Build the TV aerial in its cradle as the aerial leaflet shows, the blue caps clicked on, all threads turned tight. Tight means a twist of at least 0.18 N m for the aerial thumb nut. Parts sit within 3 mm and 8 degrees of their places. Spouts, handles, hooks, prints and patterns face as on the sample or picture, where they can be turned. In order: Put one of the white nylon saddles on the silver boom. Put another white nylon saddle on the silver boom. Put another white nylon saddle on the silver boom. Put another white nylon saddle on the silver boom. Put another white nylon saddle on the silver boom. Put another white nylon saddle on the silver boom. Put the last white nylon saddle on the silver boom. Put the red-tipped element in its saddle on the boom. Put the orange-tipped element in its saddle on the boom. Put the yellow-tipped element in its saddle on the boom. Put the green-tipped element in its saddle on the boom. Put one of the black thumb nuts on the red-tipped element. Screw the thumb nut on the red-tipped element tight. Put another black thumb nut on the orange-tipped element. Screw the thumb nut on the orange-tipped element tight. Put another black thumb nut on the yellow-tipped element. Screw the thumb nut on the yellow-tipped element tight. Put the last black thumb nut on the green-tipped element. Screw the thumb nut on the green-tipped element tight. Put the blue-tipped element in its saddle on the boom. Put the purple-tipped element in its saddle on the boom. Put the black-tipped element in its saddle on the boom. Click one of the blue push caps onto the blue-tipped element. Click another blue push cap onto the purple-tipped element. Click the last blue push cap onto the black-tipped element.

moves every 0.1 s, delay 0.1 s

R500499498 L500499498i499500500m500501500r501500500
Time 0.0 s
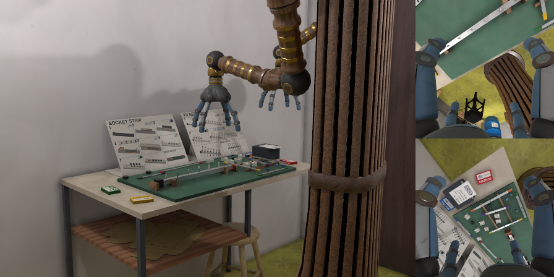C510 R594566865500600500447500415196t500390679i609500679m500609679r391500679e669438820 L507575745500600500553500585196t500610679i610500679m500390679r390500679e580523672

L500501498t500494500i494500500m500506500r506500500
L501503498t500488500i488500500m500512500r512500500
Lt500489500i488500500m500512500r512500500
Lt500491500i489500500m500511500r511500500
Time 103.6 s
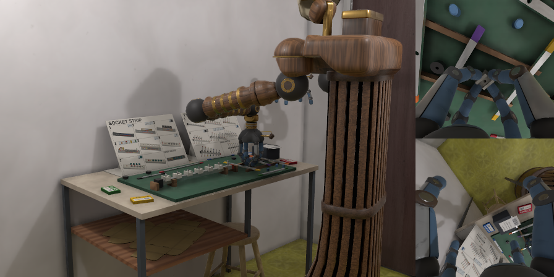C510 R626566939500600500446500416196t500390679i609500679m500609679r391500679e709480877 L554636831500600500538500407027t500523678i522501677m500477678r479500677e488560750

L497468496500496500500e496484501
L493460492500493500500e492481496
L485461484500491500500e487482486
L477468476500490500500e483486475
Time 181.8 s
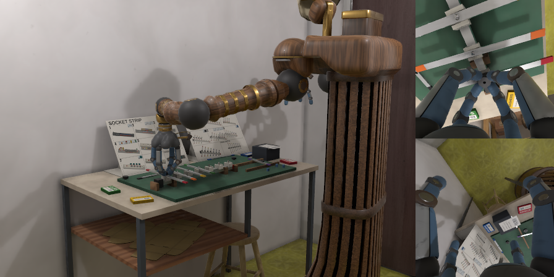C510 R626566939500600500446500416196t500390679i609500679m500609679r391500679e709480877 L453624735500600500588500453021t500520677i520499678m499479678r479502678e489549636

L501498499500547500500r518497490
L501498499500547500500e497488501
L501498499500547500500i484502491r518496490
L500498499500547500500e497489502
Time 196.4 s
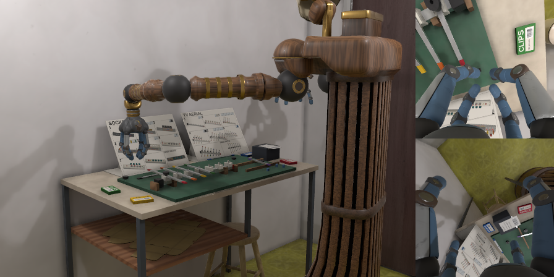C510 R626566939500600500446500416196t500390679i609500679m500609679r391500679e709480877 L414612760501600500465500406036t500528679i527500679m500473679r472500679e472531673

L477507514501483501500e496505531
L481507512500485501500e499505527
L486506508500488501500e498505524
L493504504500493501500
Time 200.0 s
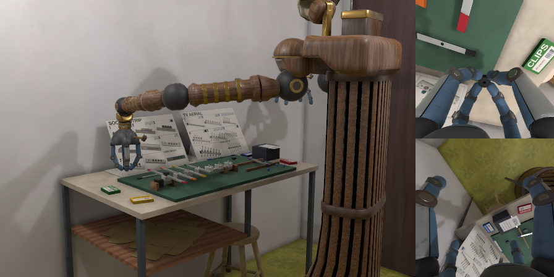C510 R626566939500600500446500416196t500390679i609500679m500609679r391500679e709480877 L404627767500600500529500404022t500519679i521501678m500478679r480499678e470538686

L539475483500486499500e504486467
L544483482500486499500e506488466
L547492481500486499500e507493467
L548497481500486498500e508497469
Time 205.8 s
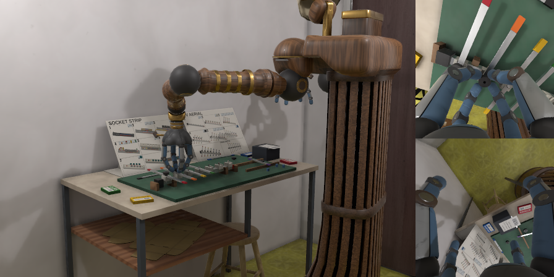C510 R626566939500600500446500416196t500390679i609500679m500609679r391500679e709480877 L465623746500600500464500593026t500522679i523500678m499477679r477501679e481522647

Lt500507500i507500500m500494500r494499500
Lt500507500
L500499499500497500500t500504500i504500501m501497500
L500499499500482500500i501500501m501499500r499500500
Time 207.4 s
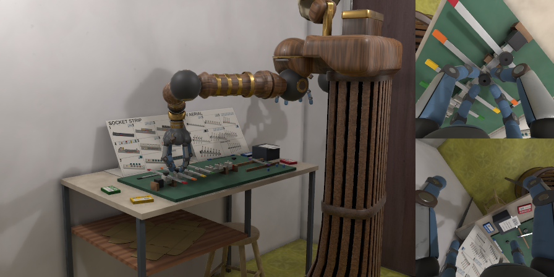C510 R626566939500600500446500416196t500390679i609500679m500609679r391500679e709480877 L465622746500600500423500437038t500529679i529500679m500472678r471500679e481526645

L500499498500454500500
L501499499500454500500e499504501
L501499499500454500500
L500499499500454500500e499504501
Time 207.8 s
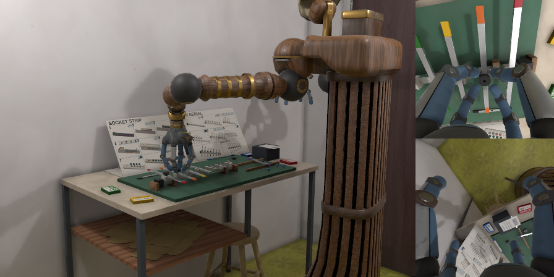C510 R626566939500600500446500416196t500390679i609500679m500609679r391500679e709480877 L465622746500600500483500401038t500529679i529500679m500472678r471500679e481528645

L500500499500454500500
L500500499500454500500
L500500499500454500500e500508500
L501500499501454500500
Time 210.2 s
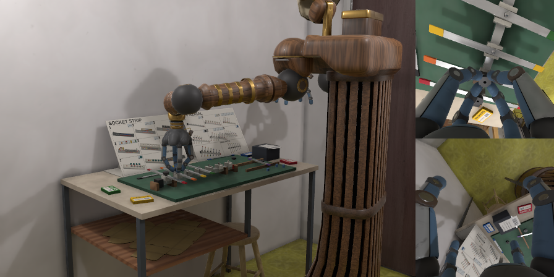C510 R626566939500600500446500416196t500390679i609500679m500609679r391500679e709480877 L465623746500600500599500516021t500520678i520500678m500480677r480500678e483538644

L500499499500547500500e498491502
L500498499500547500500
L500499499500547500500e498492503
L501499499500547500500
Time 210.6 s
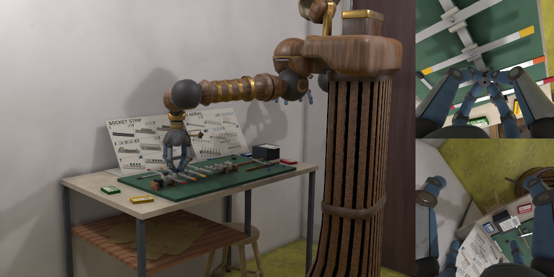C510 R626566939500600500446500416196t500390679i609500679m500609679r391500679e709480877 L465623746500600500584500446021t500520678i520500678m501480678r480500678e482534644

L501498499500547500500e499494501
L501499499500547500500
L501499499500547500500r519501489e498491503
L501498498500547500500
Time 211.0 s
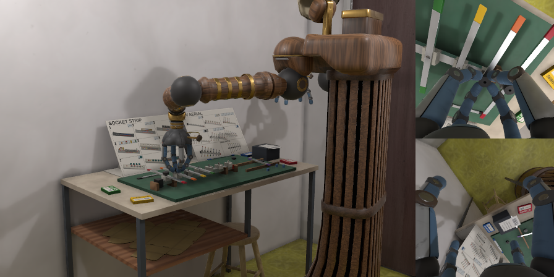C510 R626566939500600500446500416196t500390679i609500679m500609679r391500679e709479877 L465623746500600500528500404021t500520678i520500678m501480678r480500678e482531645

L500499499500547500500
L500499499500547500500e498495503
L500498499500547500500
L500499499500547500500e498492504
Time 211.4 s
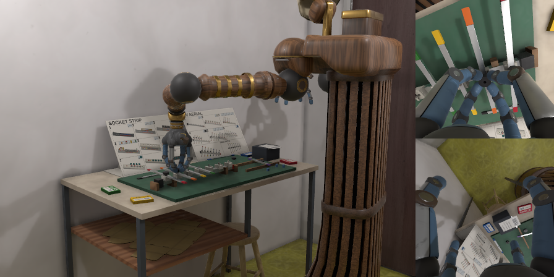C510 R626566939500600500446500416196t500390679i609500679m500609679r391500679e709480877 L465623746500600500466500406021t500520678i520500678m501480678r480500678e481528645

L501499498500547500500
L501499499500547500500
L501499499500547500500e499496502
L501498499500547500500
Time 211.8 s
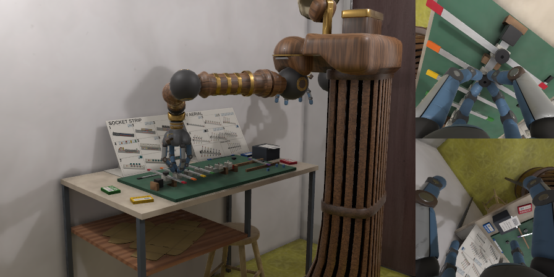C510 R626566939500600500446500416196t500390679i609500679m500609679r391500679e709479877 L465623746500600500408500461021t500520678i520500678m501480678r480500678e481526646

L501498499500547500500e499495502
L500499499501547500500i482499490m498517490r519502489
L500499499500547500500e499495502
L500498499500547500500
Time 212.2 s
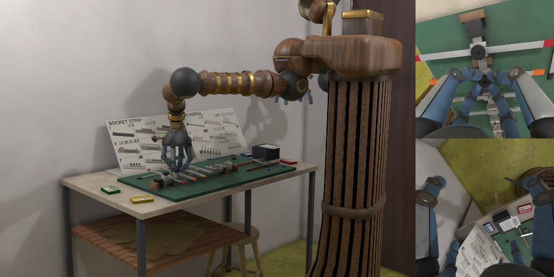C510 R626566939500600500446500416196t500390679i609500679m500609679r391500679e709480877 L465623746500600500403500523021t500520678i520500678m501480678r480500678e481524646

L501498499500547500500t500490495i485500492m498514492r516501491e499495502
L501498499501547500500t500496498i494500497m499506497r507500497
L501498499501547500500t500501500i501500500m500499500r499500500e499495503
L501498498500536500500
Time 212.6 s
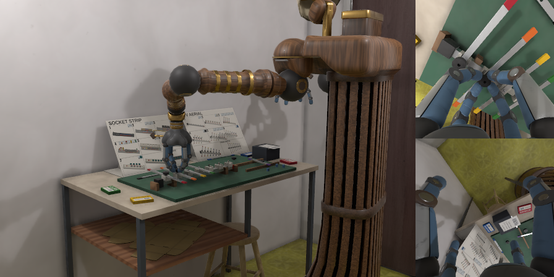C510 R626566939500600500446500416196t500390679i609500679m500609679r391500679e709480877 L465623746500600500449500586023t500521678i521500678m500479678r479501678e481522647

L500499498500517501500t500501500i501500500m500499500r499500500
L500499499t500501499i502500499m500498499r499500499
L500499499500500500500t500504499i505500499m500496499r496499499
Lt500505500i505500500m500494500r494499499
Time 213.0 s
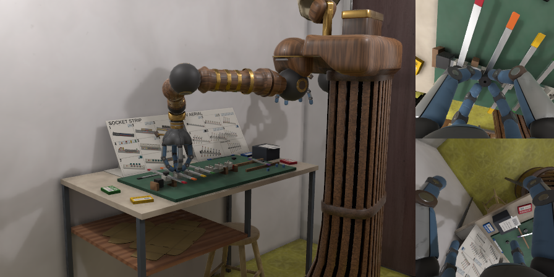C510 R626566939500600500446500416196t500390679i609500679m500609679r391500679e709480877 L465623746500600500472500596027t500523678i523500678m500477678r477501678e481520647

Li505500501m500495501r495499500
Lt500502501r497500501
L501499499500497500500m500499501
L501499499500480500500
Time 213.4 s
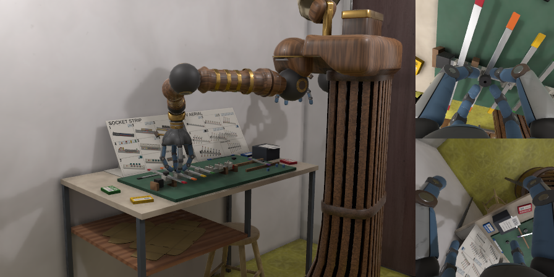C510 R626566939500600500446500416196t500390679i609500679m500609679r391500679e709480877 L465623746500600500472500596037t500528678i528500678m500472678r472500678e481520647

L501499499501462500500e500503500
L500499498501454500500
L500498498500453500500e500504500
L501499499500453500500
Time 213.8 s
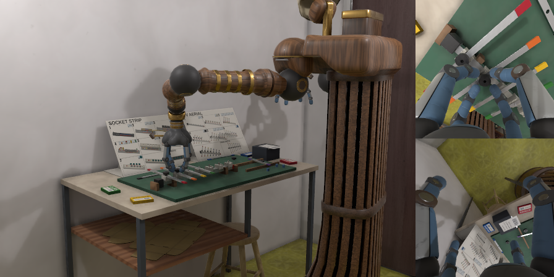C510 R626566939500600500446500416196t500390679i609500679m500609679r391500679e709480877 L465622746500600501424500565037t500528679i528500678m500471679r471500679e481522646

L501499499500453500500e499503502
L500499499500453500500
L500500499500453500500e499505502
L500500499500453500500
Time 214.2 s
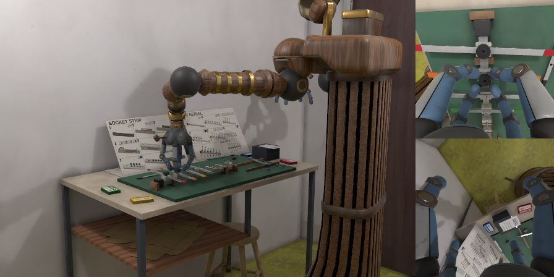C510 R626566939500600500446500416196t500390679i609500679m500609679r391500679e709480877 L465622746500600500400500499037t500528679i528500678m500471679r471500679e481523646

L500499499500453500500e499504502
L501500498500453500500
L501500498500454500500e499505502
Re498501502 L500500499500454500500
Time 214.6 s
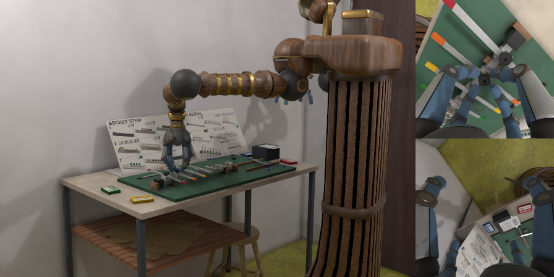C510 R626566939500600500446500416196t500390679i609500679m500609679r391500679e709480877 L465622746500600500420500440037t500528679i528500678m500471679r471500679e481525646

L500500499500453500500e499505502
L501501499500453500500
L500498499501453500500e500504499
L501500498501453500500
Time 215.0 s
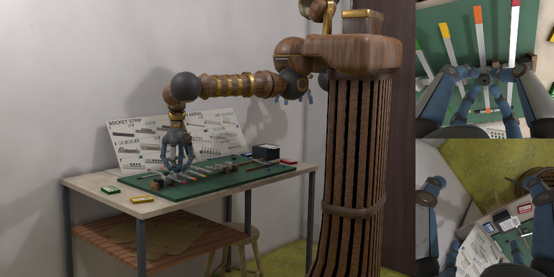C510 R626566939500600500446500416196t500390679i609500679m500609679r391500679e709479877 L465622746500600500480500402037t500528679i528500678m500471679r471500679e481527645

L500499499500453500500e499505502
L500499499500453500500
L500499499500453500500
L500499499500453500500e500507500
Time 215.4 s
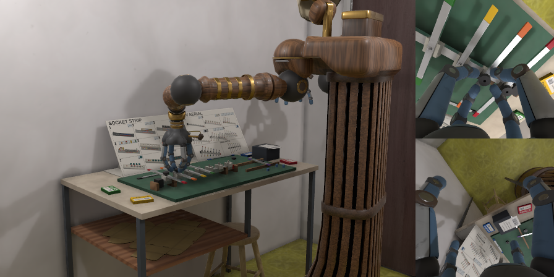C510 R626566939500600500446500416196t500390679i609500679m500609679r391500679e709480877 L465622746500600500558500418037t500528679i528500678m500471679r471500679e482530645

L501500499500453500500
L501500499500453500500e500507500
L501500499501454500500
L500500499501454500500e501506498
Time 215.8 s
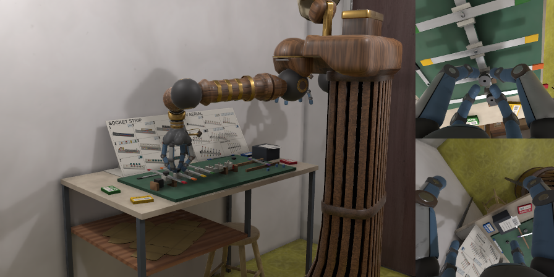C510 R626566939500600500446500416196t500390679i609500679m500609679r391500679e709480877 L465622746500600500595500468037t500528679i528500678m500471679r471500679e482533644

L500500498500453500500
L500499498500453500500
L501500499500453500500e500509502
L501501499500453500500
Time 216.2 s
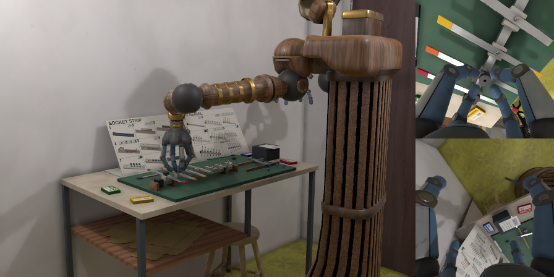C510 R626566939500600500446500416196t500390679i609500679m500609679r391500679e709480877 L465622745500600500588500547037t500528679i528500678m500471679r471500679e483537643

L500501499500453500500t500497500i498500500m500503500r503500500e500509502
L500501499500453500500t500491500i492500500m500508500r509500500
L501500499500456500500t500488500i489500500m500512500r512500500e501510500
L501500499500486500500t500490500i489500500m500511500r511500500
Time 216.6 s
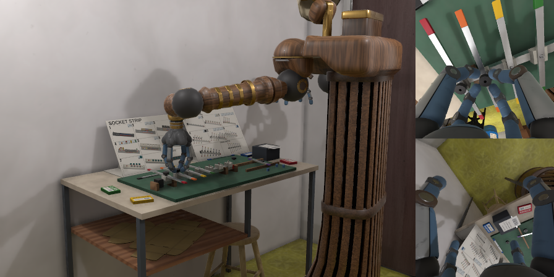C510 R626566939500600500446500416196t500390679i609500679m500609679r391500679e709480877 L465623746500600500536500593027t500523679i524500679m500476679r476500679e483541643

L500500498500524501500t500498498i497500497m500504497r504500497e499494500
L500501498500543501500t500493494i490501493m500511492r510500492
L500501498500547500500t500488491i483501488m501518487r517499487e498492502
L500499499500548500500e498490501
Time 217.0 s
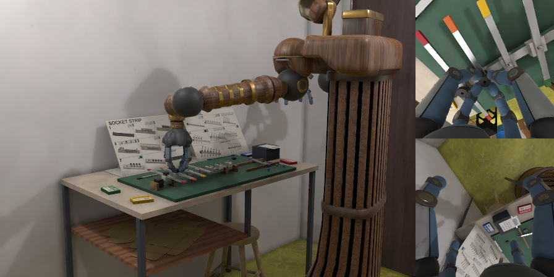C510 R626566939500600500446500416196t500390679i609500679m500609679r391500679e709480877 L465623746500600500565500576021t500520678i520499678m499480678r480501678e483540643

L500499499500548500500m501516490r516499491
L500498499500547500500i485501491e498491502
L501498499500547500500e498490502
L501498499500547500500
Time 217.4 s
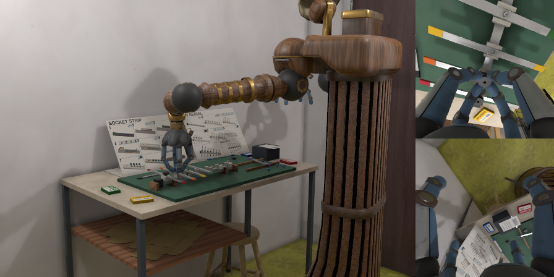C510 R626566939500600500446500416196t500390679i609500679m500609679r391500679e709480877 L465623746500600500597500522020t500520678i520500677m499480677r480501677e482536644

L500498499500547500500e498490502
L500498499500547500500
L501498499500547500500e498491503
L501498499500547500500
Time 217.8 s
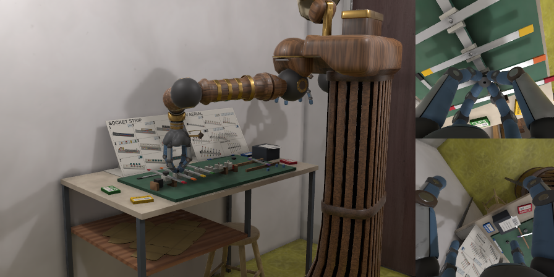C510 R626566939500600500446500416196t500390679i609500679m500609679r391500679e709480877 L465623746500600500583500445020t500520678i520500677m499480677r480500677e482532644

L501498499500547500500
L501499499500547500500e498493504
L500499499500547500500
L500498499500547500500e499494502
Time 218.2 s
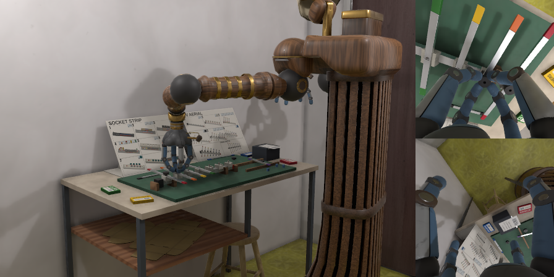C510 R626566939500600500446500416196t500390679i609500679m500609679r391500679e709480877 L465624746500600500526500403020t500520678i520500677m499480677r480500677e481529645

L500498499500547500500
L501498498500547500500e499494502
L501498498500547500500
L501498499500547500500e499494502
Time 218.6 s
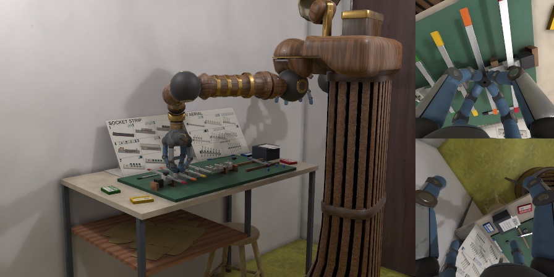C510 R626566939500600500446500416196t500390679i609500679m500609679r391500679e709480877 L465624745500600500455500411021t500520678i520499677m499480677r480500677e481527646

Re498500503 L500498499501547500500e499493503
L500498499501547500500
L500499499500547500500e498495504
L501500499500547500500
